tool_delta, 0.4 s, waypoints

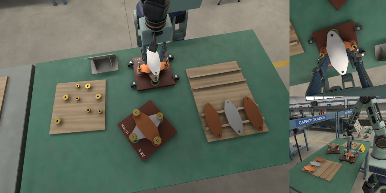R 24 484 343, 0 100 0, -99 0 -16, 57. Base. Camera 602, -3 94 33, 100 3 0

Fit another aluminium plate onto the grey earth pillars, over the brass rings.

R500500521500500500491
